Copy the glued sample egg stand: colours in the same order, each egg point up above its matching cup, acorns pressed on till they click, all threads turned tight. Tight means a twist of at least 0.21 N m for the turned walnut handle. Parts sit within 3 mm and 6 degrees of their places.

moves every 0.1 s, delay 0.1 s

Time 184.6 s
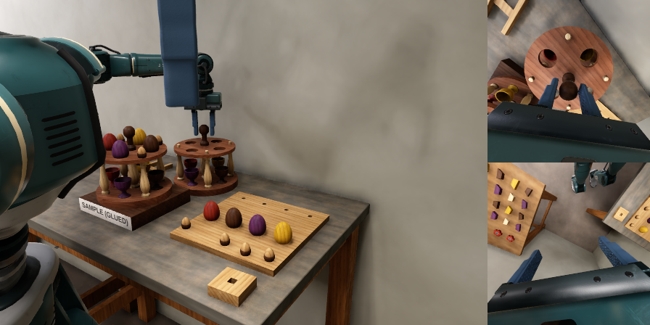C519 R489512327500600500487500599110e432471281 L469581552500600500599500514040e399525525

L500500500501447500500
L500500500500447500500
L500500500500448500500
L500500500500453500500
L500500500500463500500
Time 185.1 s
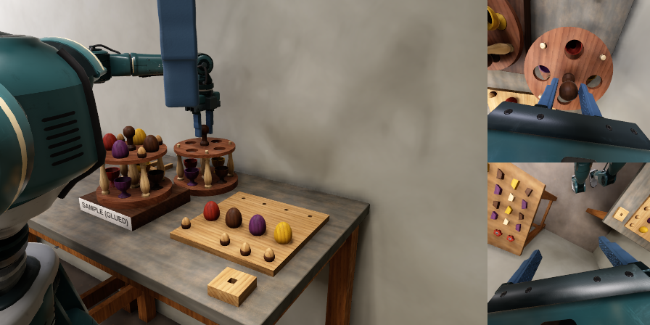C519 R489512327500600500487500599110e432471281 L469581552500600500545500589040e399525525

L500500500500476500500
hold
L500500500500498500500
hold
L500500500500500500482
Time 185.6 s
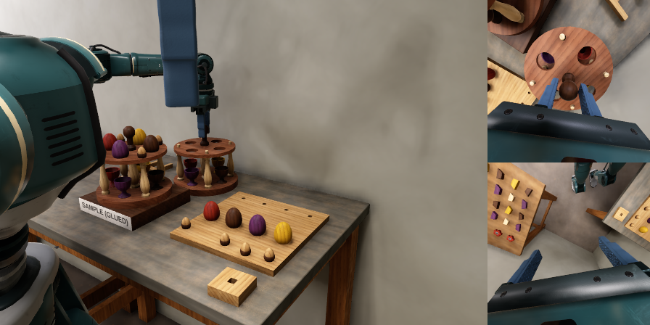C519 R489512327500600500487500599110e432471281 L469581552500600500517500599040e399525525

hold
hold
hold
L500500500500506500500
L500500500500516500492
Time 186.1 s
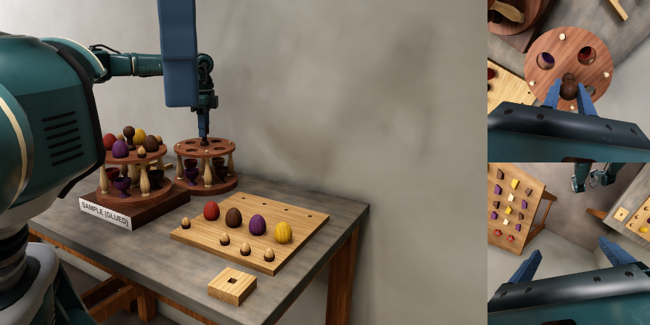C519 R489512327500600500487500599110e432471281 L469581552500600500520500598030e399525525

L500500500500530500500
Re500499500 L500500500500543500500e500504500
L500500500499550500500
L500500500499555500500
L500500499500555500500
